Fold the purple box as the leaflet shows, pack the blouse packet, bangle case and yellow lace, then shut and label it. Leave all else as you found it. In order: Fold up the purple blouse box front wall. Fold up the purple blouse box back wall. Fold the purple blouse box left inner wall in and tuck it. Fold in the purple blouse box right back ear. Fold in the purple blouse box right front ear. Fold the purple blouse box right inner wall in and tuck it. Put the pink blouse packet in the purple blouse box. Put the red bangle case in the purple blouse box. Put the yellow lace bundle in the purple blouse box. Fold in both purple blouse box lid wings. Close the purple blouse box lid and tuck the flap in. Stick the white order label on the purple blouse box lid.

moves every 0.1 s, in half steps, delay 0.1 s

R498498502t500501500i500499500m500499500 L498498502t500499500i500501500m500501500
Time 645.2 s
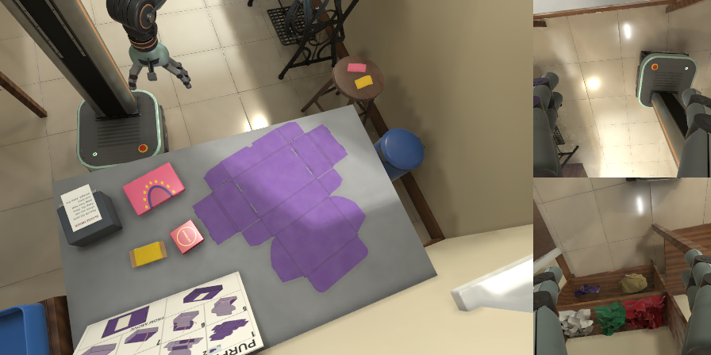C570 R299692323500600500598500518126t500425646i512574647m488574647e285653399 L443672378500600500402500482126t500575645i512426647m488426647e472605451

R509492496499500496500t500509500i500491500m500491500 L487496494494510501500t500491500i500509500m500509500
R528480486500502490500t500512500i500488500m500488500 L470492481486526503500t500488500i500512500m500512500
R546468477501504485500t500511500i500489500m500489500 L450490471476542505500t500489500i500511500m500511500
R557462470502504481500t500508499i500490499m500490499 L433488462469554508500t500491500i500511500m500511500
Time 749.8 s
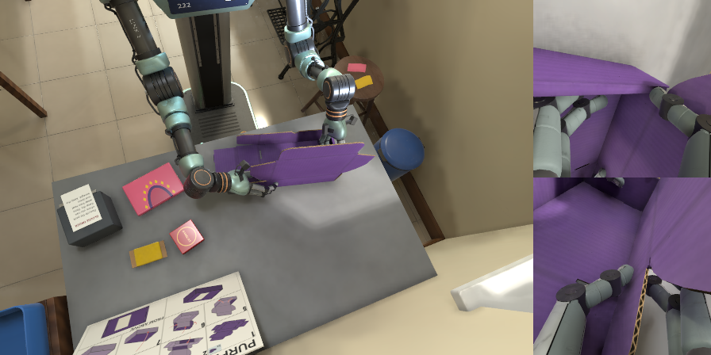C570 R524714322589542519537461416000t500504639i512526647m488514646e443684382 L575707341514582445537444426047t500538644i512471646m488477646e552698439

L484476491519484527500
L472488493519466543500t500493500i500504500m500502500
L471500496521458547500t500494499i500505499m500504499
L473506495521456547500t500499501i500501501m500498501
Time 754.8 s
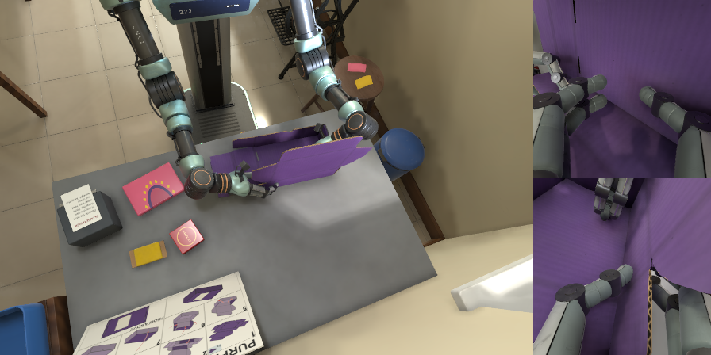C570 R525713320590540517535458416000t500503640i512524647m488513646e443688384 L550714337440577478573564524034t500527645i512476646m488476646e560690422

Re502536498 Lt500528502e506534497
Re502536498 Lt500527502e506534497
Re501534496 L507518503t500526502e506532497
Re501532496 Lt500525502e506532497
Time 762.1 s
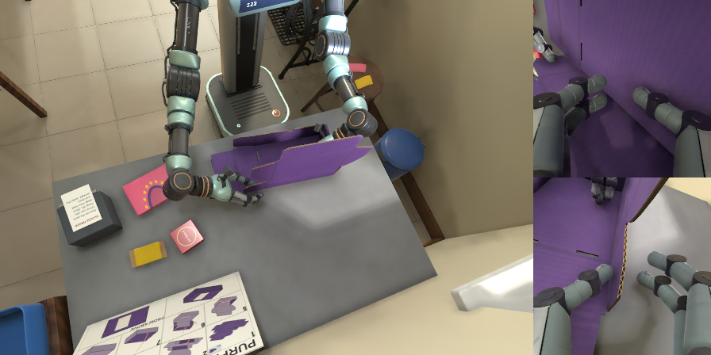C570 R510712314588546510528466410038t500476644i512536647m488526647e455685387 L552716337436570468563571530027t500520643i512476646m488476646e576683433

R475516538508518500500t500502501i500494500 Lt500528506
R486506564502506500500t500507501i500493500 Lt500529506
R506502574502502500500
R527500566504502499500 Lt500530506
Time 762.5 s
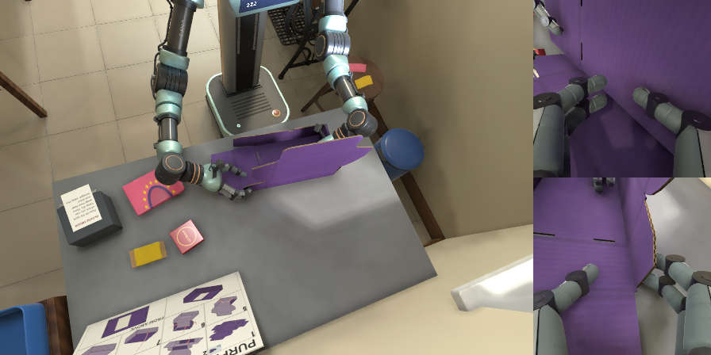C570 R504715322588547500515472405046t500467645i512533647m488529647e441697400 L552716337436570468563571530027t500520643i512476646m488476646e576683433

R538498548506508501500i500496500
R540496529511514502500i500496500 Lt500531505
R540498519513516502500 Lt500531505
R538498515513516504500
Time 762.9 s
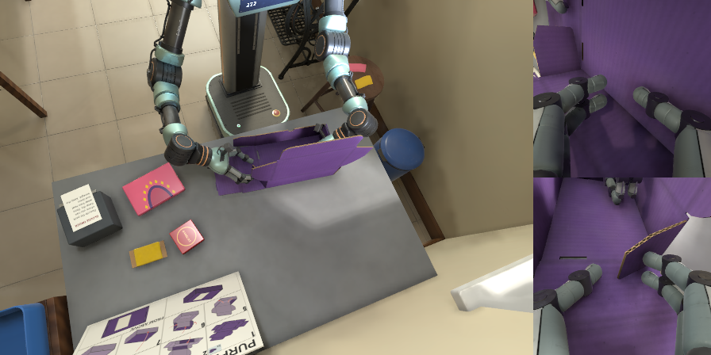C570 R510715333588548497509477403042t500469645i512529647m488529647e436703409 L552715337436570468563572530028t500521644i512476646m488476646e576683433

R537498511513518504500 Lt500532505
R538498507513518502500i500499499
R540498505513516502500
R541498502513518502500 Lt500533504
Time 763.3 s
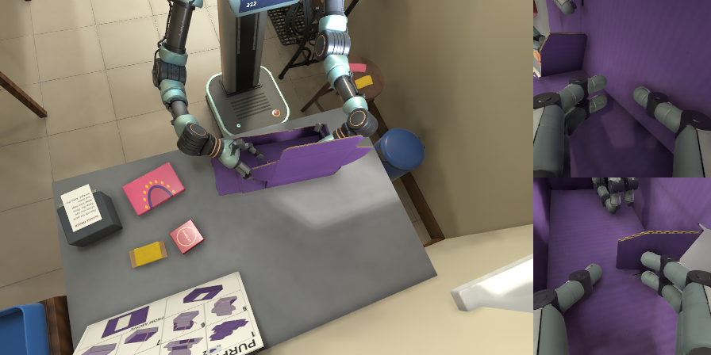C570 R517714336586550490496487401042t500469645i512528647m488529647e439707413 L552715337436570468563572530028t500521644i512476646m488476646e576683433

R546498495516522501500
R551498488516524501500i500501500 Lt500533504
R547498481511516502500i500502501 Lt500534504
R534500477504506501500
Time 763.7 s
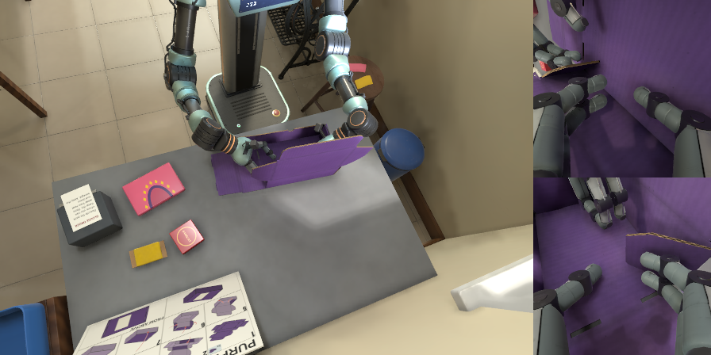C570 R527713336583552482480498402041t500469645i512527646m488529647e449711414 L552715337436569468563572530028t500521644i512476646m488476646e576683433

R519500482502502500500
R503502493500498500500i500503501
R472504514492486500500 Lt500535503
R440506528484476501500i500505501
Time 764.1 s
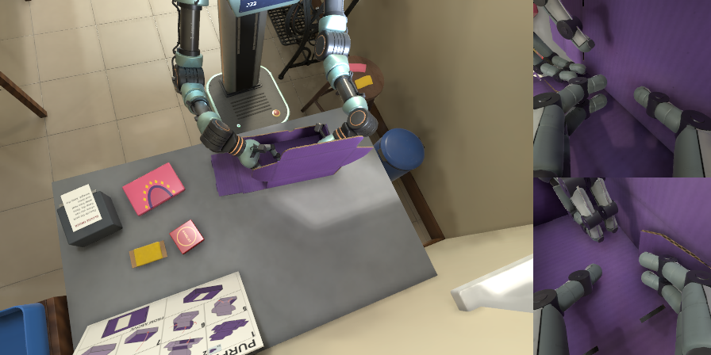C570 R531713333583553480477500403041t500469645i512526646m488529647e454711412 L552715337436569467563572530029t500521644i512476646m488476646e576683433

R432508517482474500500
R443508499483474497500i500501500 Lt500536503
R449506488485476499500
R450502485485478499500t500496500i500503499m500505499
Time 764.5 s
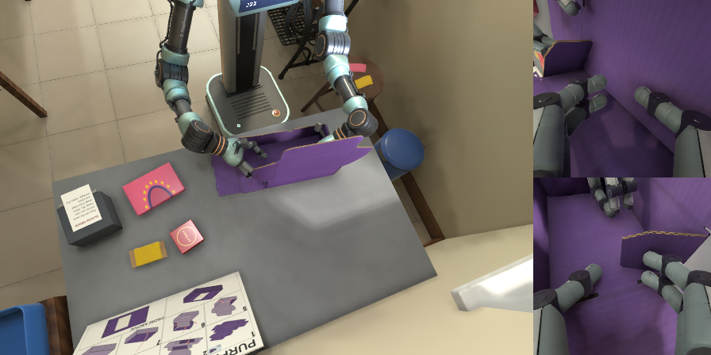C570 R518714337586550489495487401043t500469645i512530647m488529647e439707413 L552715337436569467562572530029t500522644i512476646m488476646e576683433

R444490484492486500500t500495500i500504499m500506499
R442478485494492501500t500496500m500504500 Lt500536503
R451480491481484506500t500490500i500510500m500510500
R464488503463472511500t500490500i500510500m500510500 L505542507
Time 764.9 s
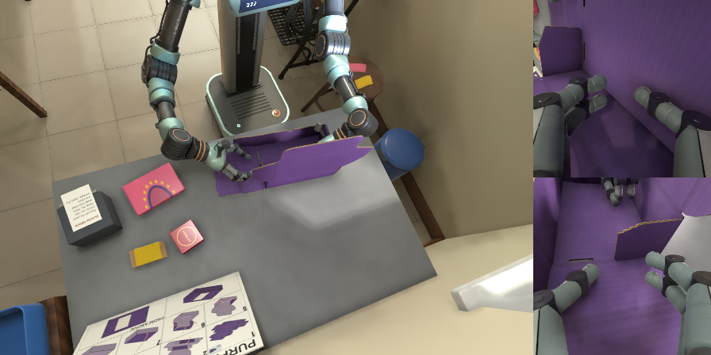C570 R505712334587549495506479402050t500466645i512533646m488533646e431701410 L552715337436569467562572530029t500522644i512476646m488476646e576683433

R469492510454464515500t500491500i500509500m500509500
R471494518454464513500
R475494527453464511500 Lt500537503
R480494534453464511500
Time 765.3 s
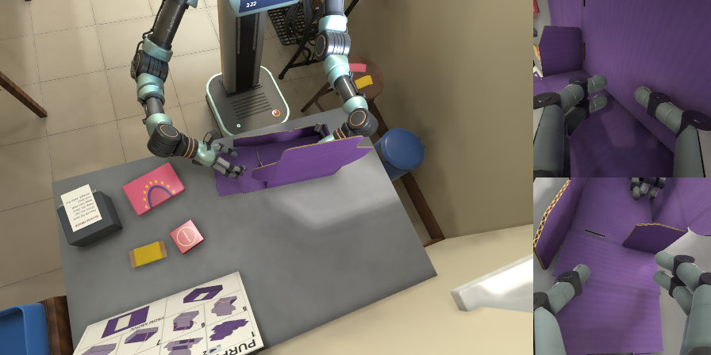C570 R497709336583555499531452418070t500456645i512543646m488543646e424696409 L552715337435569467562572530029t500522644i512476646m488476646e576683433

R492492542453464509500
R503492548453462507500
R515494554454460505500
R526494558454462505500
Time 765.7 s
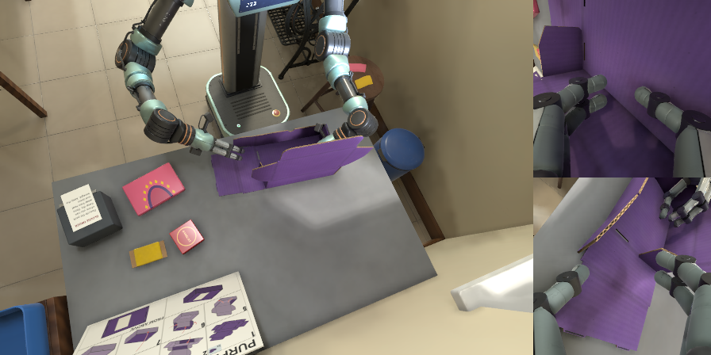C570 R494708346579561500554430452071t500455645i512543646m488543646e414692414 L552715337435569467562573530029t500522644i512476646m488476646e576683433

R537490556453462501500
R542490549457466498500
R530494529473478497500 Lt500537502
hold
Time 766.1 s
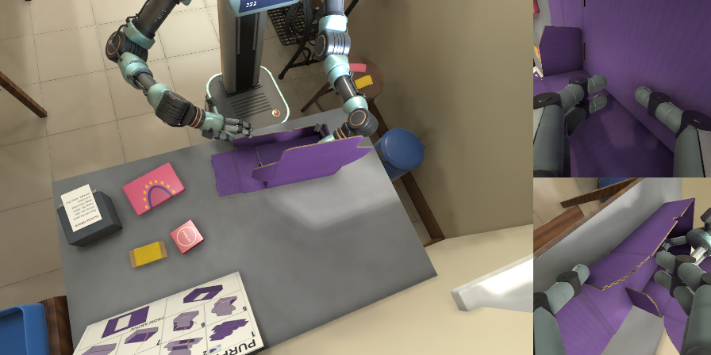C570 R501706359579562500562422496071t500455645i512543646m488543646e409690419 L552715337435569467562573530029t500522644i512476646m488476646e576683433

hold
Lt500537502
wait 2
R503502495
R505504493
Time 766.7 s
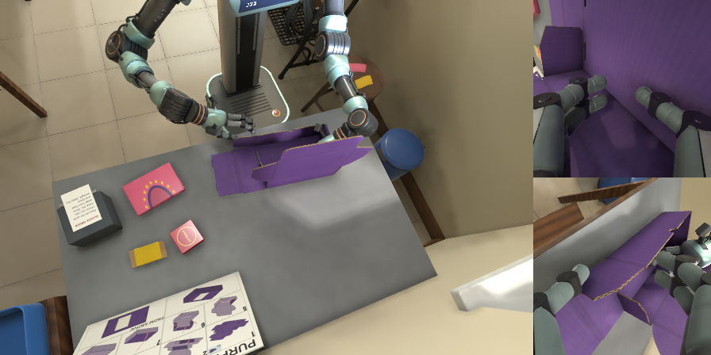C570 R502705360579561501561421501071t500455645i512543646m488543646e409690419 L551715337435569467562573530030t500523644i512476646m488476646e576683433

R507504493
hold
R504502497
hold
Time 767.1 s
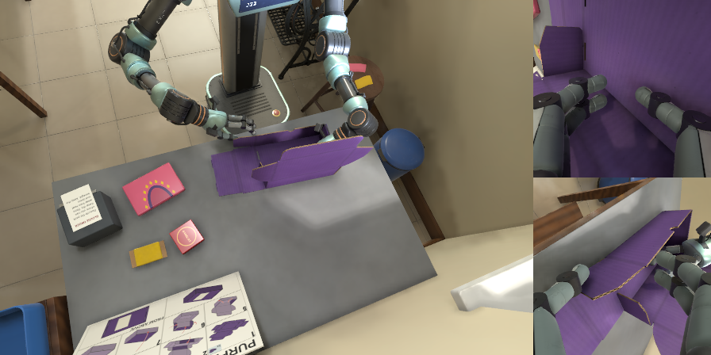C570 R502706359579561501561421501071t500455645i512543646m488543646e410691419 L551715337435569467562573530030t500523644i512476646m488476646e576683433

hold
R512502488500502502500
R523500473
R526498458500498500500 Lt500536502
R524496446500492500500
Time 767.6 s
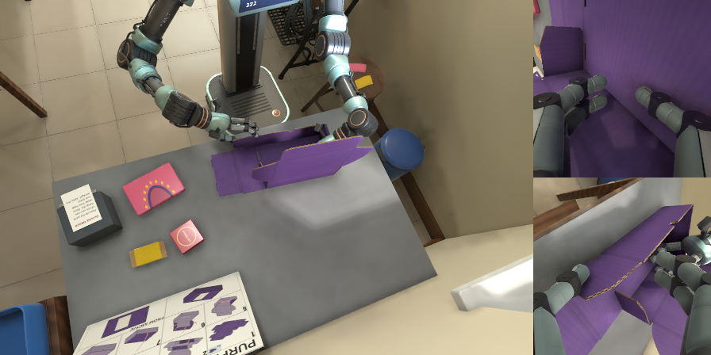C570 R505705356579562500562421500071t500455645i512543646m488543646e415695417 L551715337435569467562573530030t500523644i512476646m488476646e576683433

R532496445500486500500
R546496452500484500500
R558498464500486502500
R565498479498486502500
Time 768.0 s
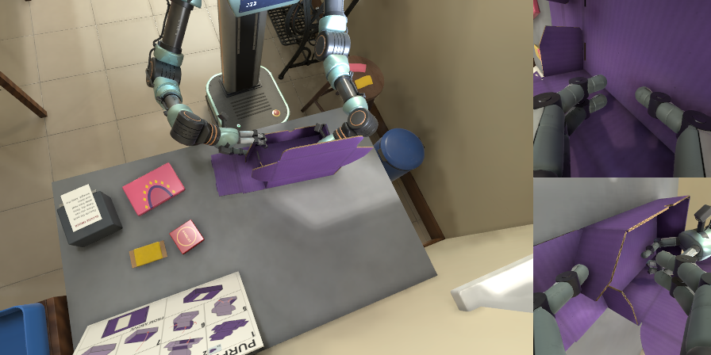C570 R512704346579561509561421506072t500455645i512543646m488543646e436702407 L551715337435569467562573530030t500523644i512476646m488476646e576683433

R567500497498484500500
R564502514500486500500
R556502528500488500500t500501500
R544504536500488500500
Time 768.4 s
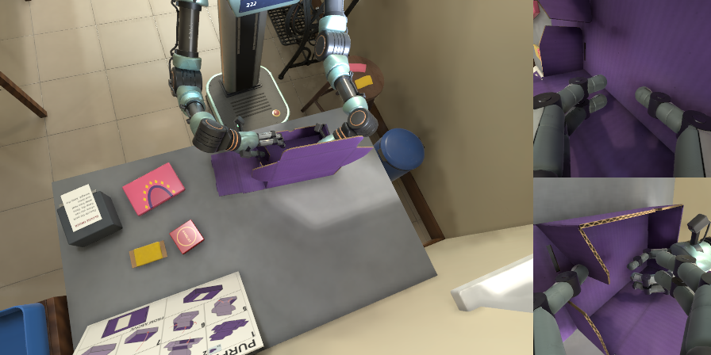C570 R526704347577561517560421513072t500454645i512543646m488543646e454703402 L551715337435569467562573530030t500523644i512476646m488476646e576683433

R530504537500492500500t500502501
R519504535500496502500
R512504522
hold
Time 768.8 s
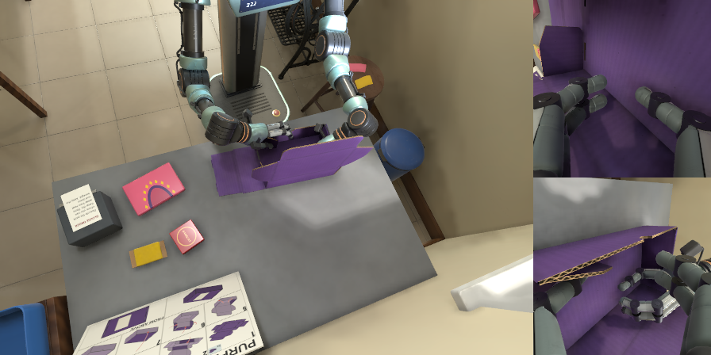C570 R531704355576562521560422517071t500456646i512543646m488543646e460707406 L551715337435569467562573530030t500523644i512476646m488476646e576683433

R489500474502504500500
R468498443502508500500
R441500438500514500500
R421502448500518500500t500502499i500497500m500497500
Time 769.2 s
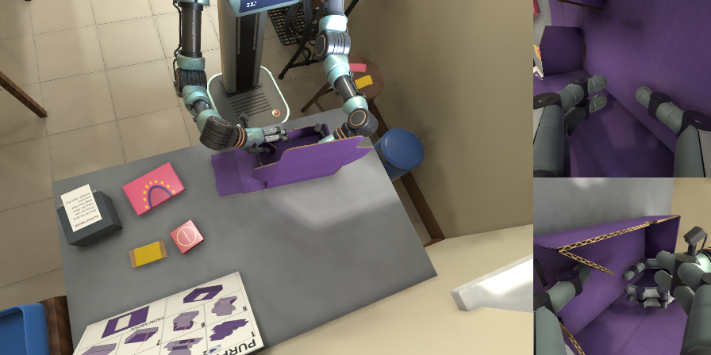C570 R527704348577562518560421514070t500456646i512543646m488543646e458705403 L551715337435569467562573530030t500523644i512476646m488476646e576683433

R410504456t500510499i500489500m500489500
R403506454500502500500t500511499i500488500m500488500
R405510451500496500500t500512500i500488500m500488500 Lt500535502
R405516449500492500500t500512500i500488500m500488500
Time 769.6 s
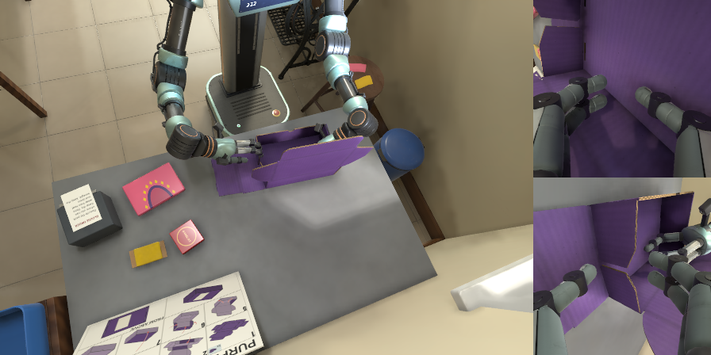C570 R506705338578562513561421511052t500465645i512534646m488534646e441698401 L551715337435569467562573530030t500523644i512476646m488476646e576683433

R406524449500492500500t500506499i500495499m500495499
R414530454500494502500t500501500i500499500m500499500 Lt500535503
R425534460500496502500t500503500i500498500m500498500
R441532471500496502500t500515496i500489498m500489498
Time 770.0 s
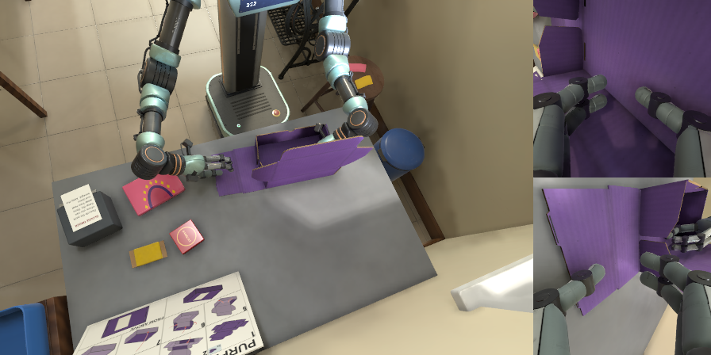C570 R485710328577561518560421514038t500472645i512528646m488528646e436689396 L551715337435569467562573530030t500523644i512476646m488476646e576683433

R466522482t500503500i500496500m500496500
Rt500510497i500492498m500492498
Rt500494502i500503501m500503501
hold
